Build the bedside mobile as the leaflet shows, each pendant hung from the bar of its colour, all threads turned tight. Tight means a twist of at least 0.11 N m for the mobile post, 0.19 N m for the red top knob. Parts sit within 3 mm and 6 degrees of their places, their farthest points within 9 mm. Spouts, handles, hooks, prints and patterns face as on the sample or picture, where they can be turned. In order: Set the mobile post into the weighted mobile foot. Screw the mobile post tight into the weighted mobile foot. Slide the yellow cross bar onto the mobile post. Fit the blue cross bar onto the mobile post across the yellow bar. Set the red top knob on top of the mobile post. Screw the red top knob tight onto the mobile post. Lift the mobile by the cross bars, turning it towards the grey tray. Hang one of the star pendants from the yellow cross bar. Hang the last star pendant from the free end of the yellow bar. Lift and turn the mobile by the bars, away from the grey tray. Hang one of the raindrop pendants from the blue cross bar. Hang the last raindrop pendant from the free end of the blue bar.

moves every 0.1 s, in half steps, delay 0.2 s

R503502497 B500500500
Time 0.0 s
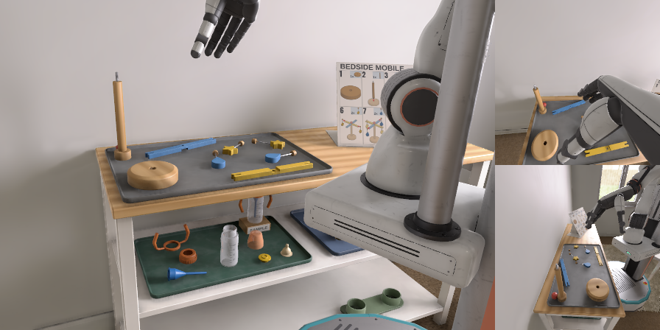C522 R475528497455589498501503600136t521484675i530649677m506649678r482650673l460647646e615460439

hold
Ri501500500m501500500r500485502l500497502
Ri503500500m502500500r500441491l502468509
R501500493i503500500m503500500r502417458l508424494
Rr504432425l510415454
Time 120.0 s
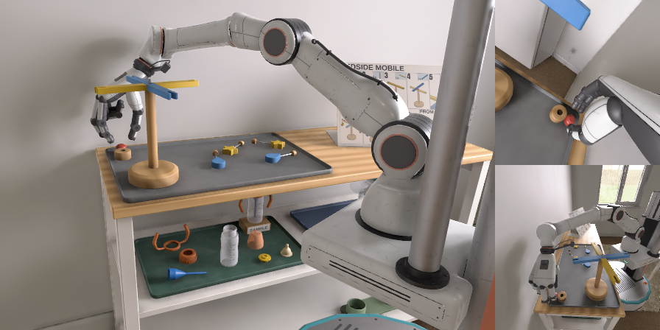C522 R412595535500600499408500460040t521536677i534597678m509597678r486557594l470555585e530521488

R534580471
R536576470492500491500t500503500i500496500m500497500
R536570470t500506500i500494500m500494500
R534564471i500493500
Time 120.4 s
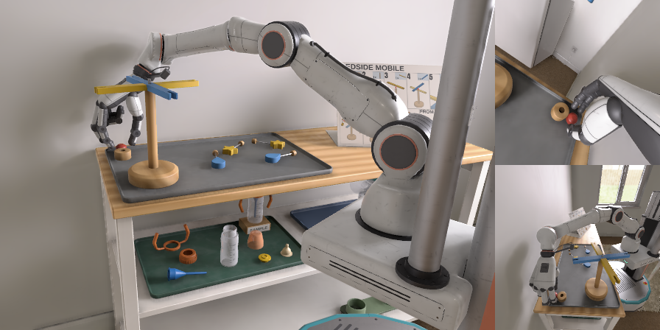C522 R412600536500600499408500460040t521536677i534597678m509597678r486557594l470555585e529522489

Rt500505500i500493500m500494500
Rt500504500i500493500m500494500
Rt500501500i500496500m500494500
Rt500500499i499499499m500498499
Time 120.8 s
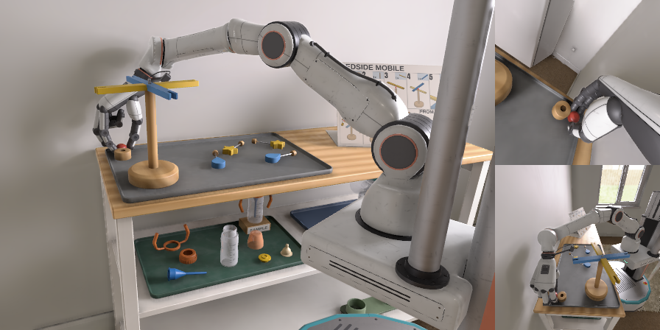C522 R412602536500600499408499461027t521542677i534589679m509591678r486557594l470555585e529522489

Rt501510497i499494498m500497498r500500499l500500499
Rt502520495i498490497m499494497r500500496l501500496
Rt502523494i498488497m499491497
Rm499491496r500500496l501501496
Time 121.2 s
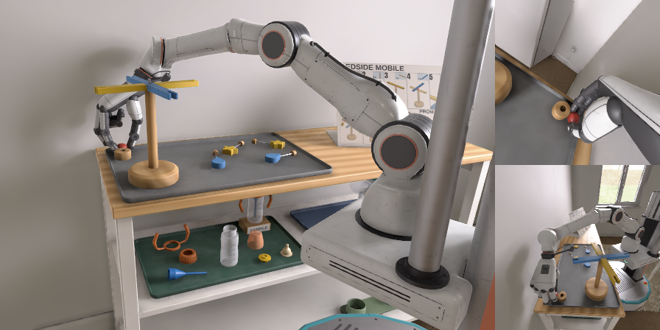C522 R411602536500600499408499461024t521542676i534587678m509587678r486557593l470555584e529522489

R537558468i498488496m500490496r500500496l501501496
Ri498487496r500501496
Rt502522494r500501496l500501497
R536552470t503523493r500501496l500501497
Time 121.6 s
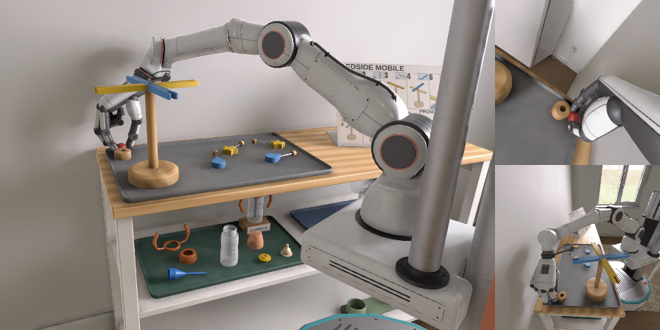C522 R412602536500600499408499461021t521544676i534586679m508587678r486557588l470556579e529522489

R536548470492498488500r500501496l500501497
R537542468i497487495m499489495r500501496l500501497
R537538468492500491500r499501497
R537528471494500495500
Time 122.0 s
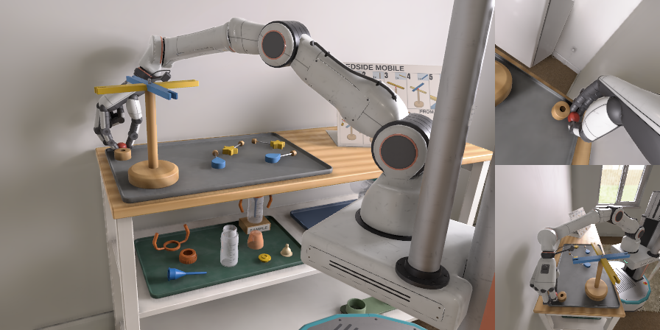C522 R411600536500600499408499460021t521544676i534586679m509587678r486558583l470558575e529522489

R539514475496496502500t503524493i498487496m500490496r499502499l500501499
R541498479500492513500
R543482483503490521500
R547468487508490528500
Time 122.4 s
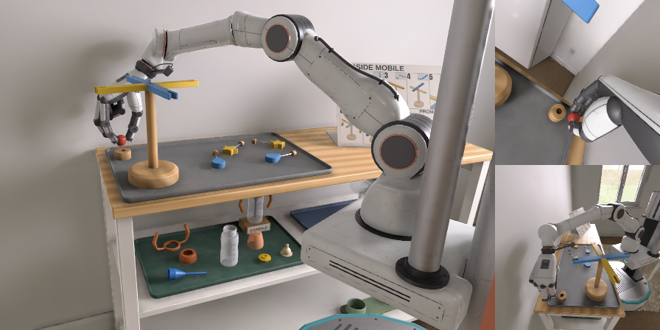C522 R412594536495600501409496459021t521544677i534586678m508586678r486559580l469559573e532517487

R550464490510488532500
R550464490510486532500
R548464493508484528500
R544458495508484525500
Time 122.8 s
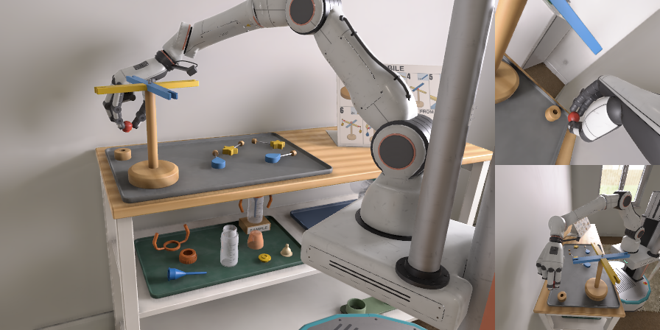C522 R418584536472596507415479451021t521544677i534586679m509587678r485560580l469559572e546502482

R542450496507484519500
R539448497504484514500
R538450498502484510500
R538450498502484507500
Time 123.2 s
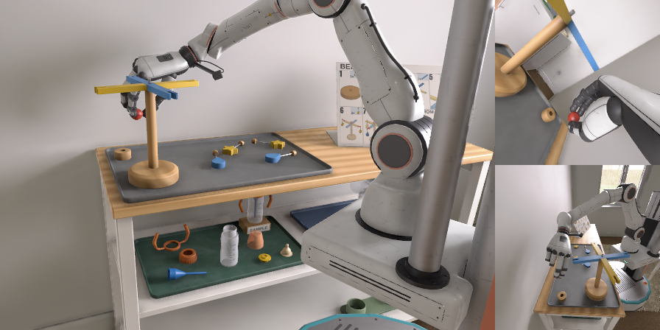C522 R427574536453587510427467441021t521544677i534586679m509587678r485560580l469559572e556494478

R536448494505486504500
R533450489506486502500
R530452483504484501500
R526454478504484498500
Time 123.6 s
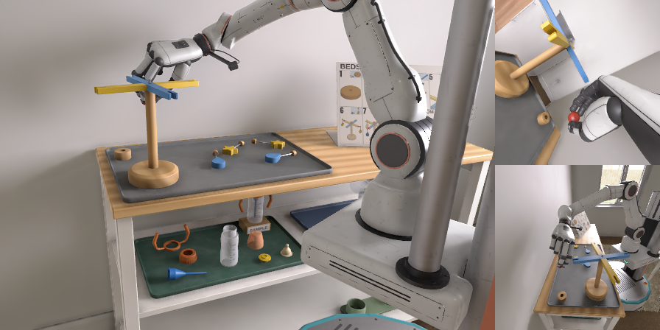C522 R435564536446584507436464432021t521544677i534586678m509587678r485560580l469559572e561491477

R524452471507484495500
R522454464508486494500
R520456457508486494500
R519456453509486492500
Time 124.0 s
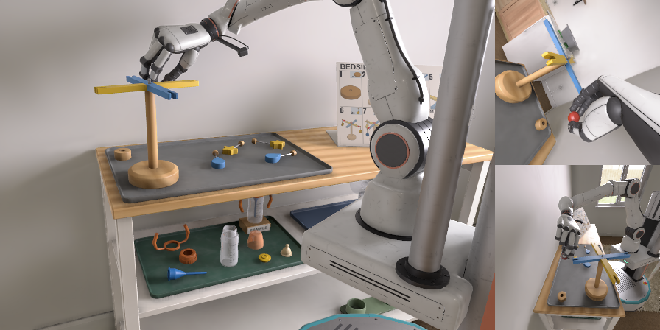C522 R441554531444583505444467424021t521544677i534586678m509587678r485560580l469559572e565489474

R517458452509484489500
R516458450509484489500
R514460449510486488500
R511464447510486488500
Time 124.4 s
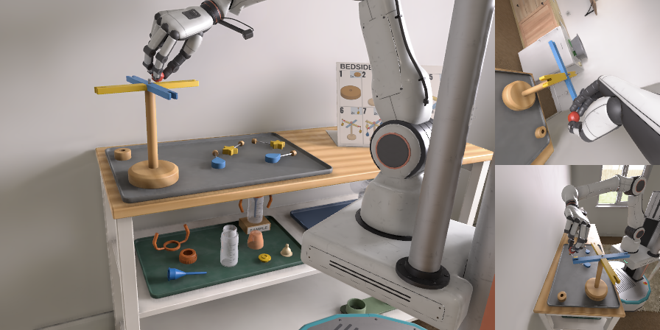C522 R445545522448585505451475416021t521544677i534586679m509587678r485560580l469559572e568486468

R507468445507486485500
R501474446504486480500
R496480442503484474500
R492488441502484470500
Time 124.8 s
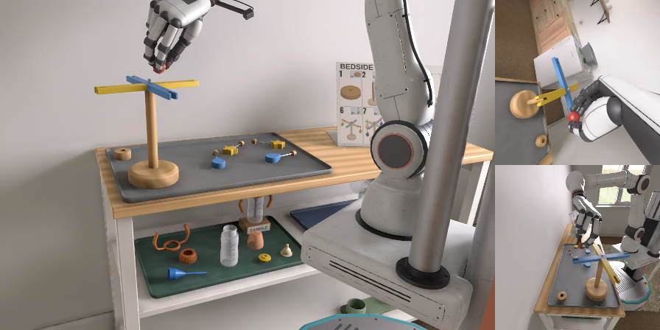C522 R448538512454589507459485410021t521544677i534586678m509587678r485560580l469559572e569484463

R488494440498486465500
R485506437497484461500
R489520439495486462500
R494528445493488465500
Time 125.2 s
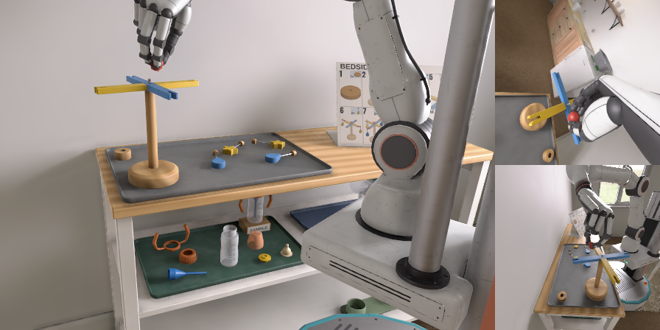C522 R448535500474596504468495406021t521544677i534586678m509587678r485560580l469559572e560488465

R500530453493490468500
R505532465494492476500
R510530472493496484500
hold
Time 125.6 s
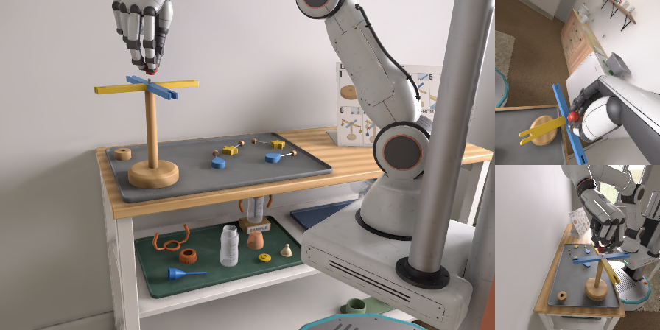C522 R446536491496600500477499403021t521544677i534586678m509587678r485560580l469559572e545496469

hold
hold
hold
hold
hold
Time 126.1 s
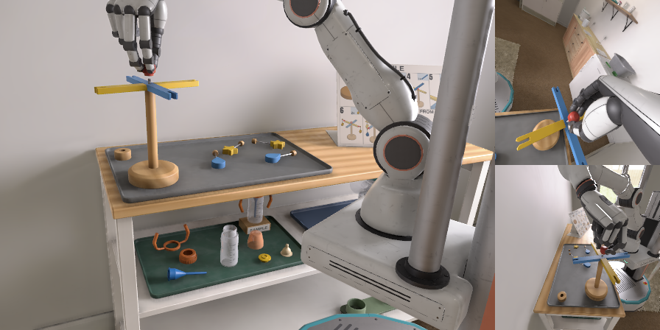C522 R445536489500600498478498402021t521544677i534586678m509587678r485560580l469559572e541500471

R519528487
hold
hold
R517528486
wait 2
R517528486
R517532486500498494500
R516534487
R516534487
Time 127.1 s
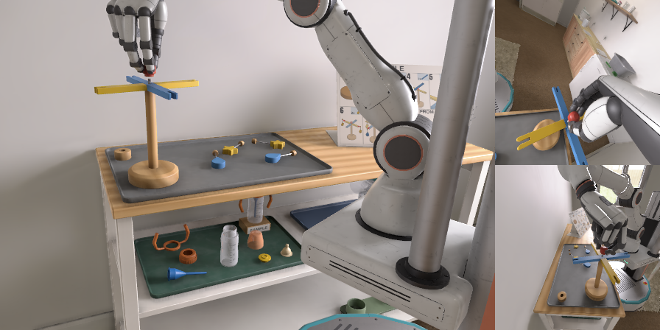C522 R445536489501600498478498402021t521544677i534586678m509587678r485560580l469559572e541500471

R516534487498500493500
R517534486
R517534486
R517532486
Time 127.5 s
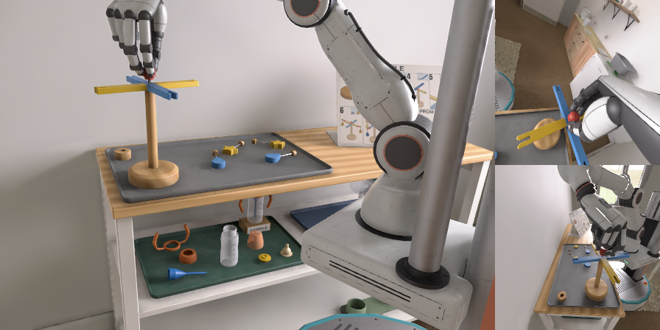C522 R445538489501600499478499402021t521544677i534586678m509587678r485560580l469559572e541500470

R516532487
R516530487
R516524487
hold
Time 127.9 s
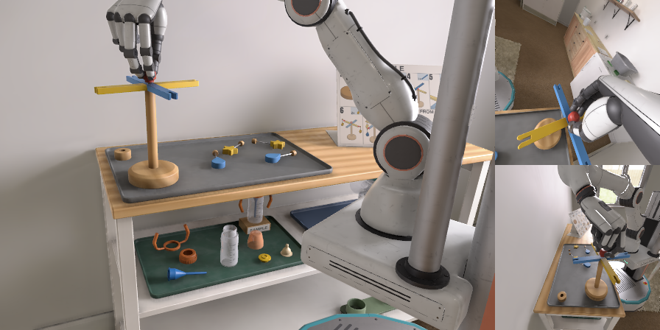C522 R445540489501600499478499402021t521544677i534586678m509587678r485560580l469559572e541499470

hold
hold
hold
hold
R513522490500520497500t504523493m500491497r500501499
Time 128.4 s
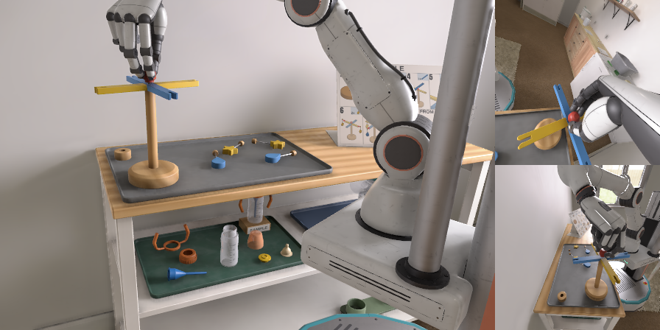C522 R445540489501600499478499402021t520544677i534585678m509587678r485560580l469559572e541499470

R509514492500540500500t504520494i498489496m500492497
R504504495502556501500t504519494m500493497
R500502497503566503500t504518495i498491497m500492497
R501502496503572503500t503517495i498491497
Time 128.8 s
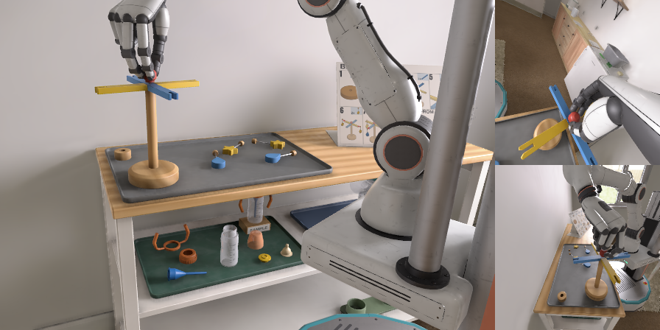C522 R445540489502600499460500408021t519544676i534585678m509587678r486561579l469559572e547495468

R501502496503574503500t503516495m499493497
R503502497505578504500i498491497
R503502497505576504500t502516496
R503502497505572504500
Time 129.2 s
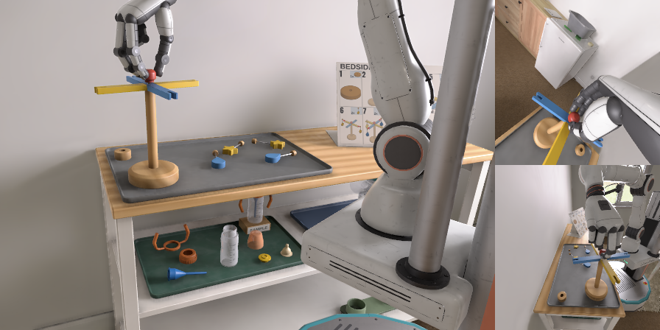C522 R445540489502600499418501443021t520543676i534585678m509587677r486561579l469559572e563485459

R501502496503570503500
R501504496503564503500
R503504497504562501500
R503504497504560501500
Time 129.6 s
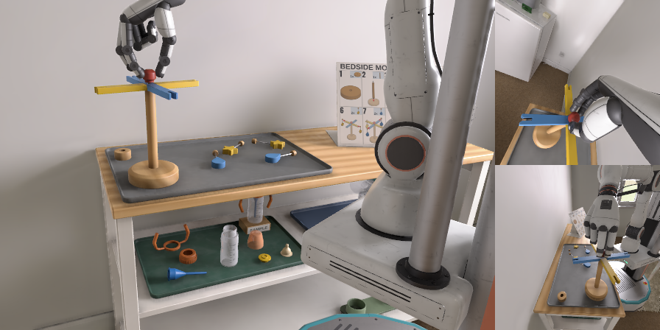C522 R445540489501600499400501493021t520543676i534585678m508587677r486561579l469559572e577481450

R501504496503560500500
R501504496504562498500
R501506496504564498500
R501506496504566498500
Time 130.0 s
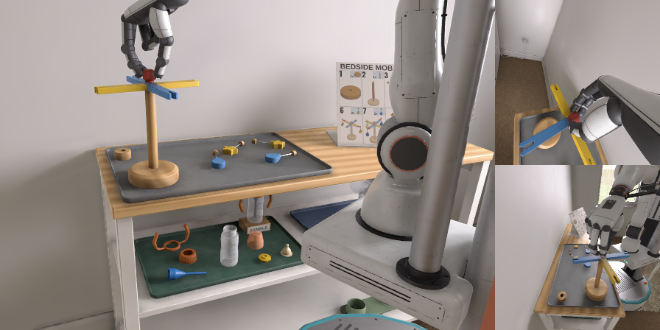C522 R445540489501600499410501544021t520543676i534585678m508587677r486561579l469559572e583480446

R501506496504572498500
R501506496503580497500
R503506497503588497500
R503506497503588497500
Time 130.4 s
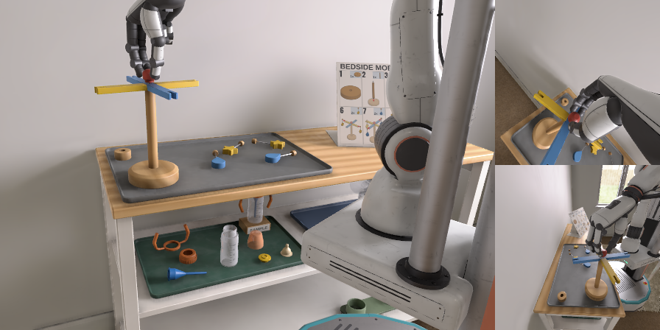C522 R445540489500600499446501584021t520543676i534585678m508587677r486561579l469559572e576481446

R501508496501584496500
R501508496501578496500t501513497i499494499m500495499
R504508495501572496500t500505499i500498499m500498499
R505510494501562496500t501500500i500501500m500501500
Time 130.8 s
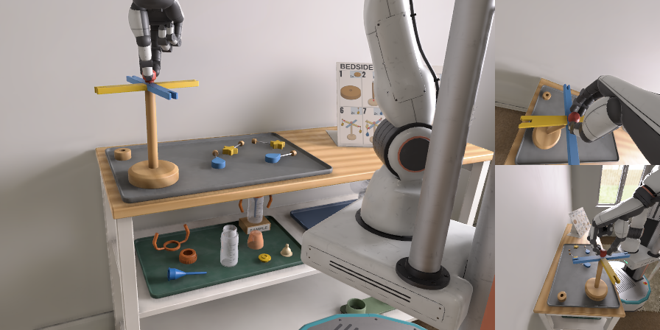C522 R445540489500600499499501600021t519543676i534585678m508587677r486561579l469559572e563484445

R505510494498538496500t501499500i500502500
R504510495498512496500t501498500i500502500m500502500
R504506495500480497500t500498500i500502500m500502500
R501502496500452500500t500495500i500506500m500505500r500499501l500499501
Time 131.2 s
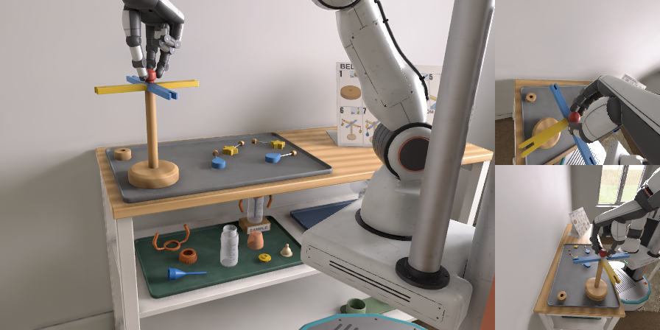C522 R445541489501600499535501594025t519541677i534587678m508588678r486561579l469559572e547491446

R503498497500434500500t501496500i500507500m500505500r500500505l501498505
R503498497502426501500t501498500m500504500r500498505l501498504
R502498494500420503500t501501500r500497509l501498507
R502498494499414504500t501501500m501501500r500499506l500499505
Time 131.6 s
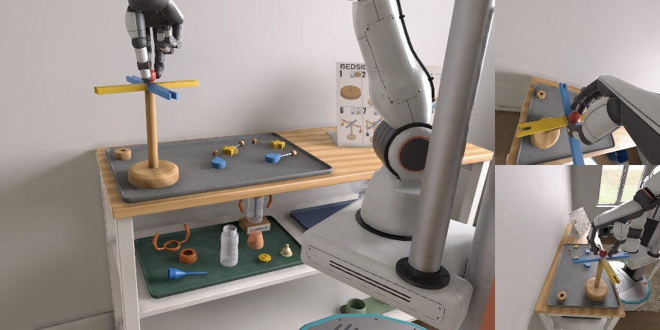C522 R445542490503600499498501600036t520537677i534594678m508593678r486560583l469558575e556486446

R502498494499410504500i499500500r500500505l500500504
R504496495499416504500r500500503l501500502
R504496495499424504500r500500503l501500502
R504498495499432504500r500500503l501500502
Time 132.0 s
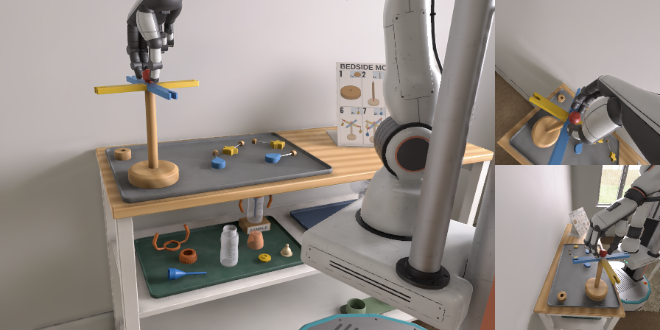C522 R445542489503600499438502579036t521537677i534595678m509595678r486558590l469557581e575481446

R503498497500438506500r500499502l500500502
R503498497500440506500r500499501l501499501
R501498496500442503500l501499501
R500498497499442502500
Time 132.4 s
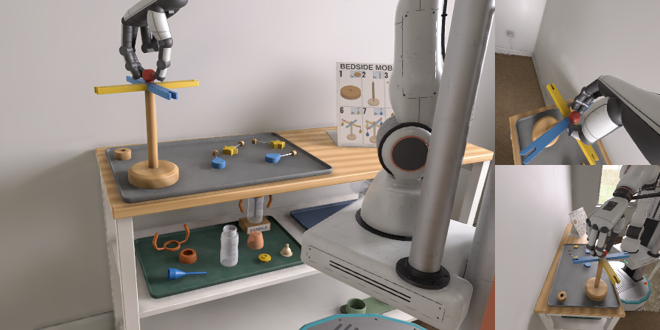C522 R445541489501600501408501538036t521537677i533595678m509595678r486557594l469556584e583480446

R500500497499440502500
R503500497499440502500
R503500497497436500500
R503500497497432500500
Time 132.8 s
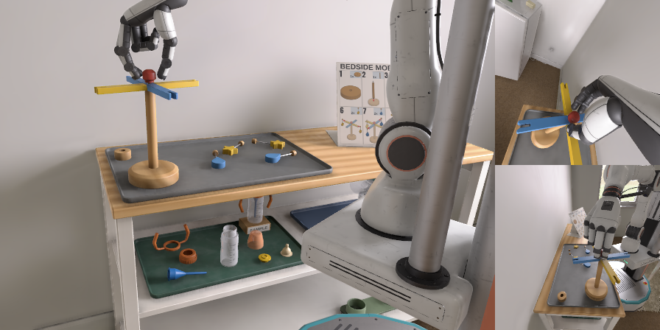C522 R445541489500600502400500495036t521537677i533595678m509595678r486557594l470555584e580480448

R501502496497428500500
R502500494498424499500
R502500494498422499500t500505500i500496500m500497500
R504502495497424497500t500506500i500495500m500496500
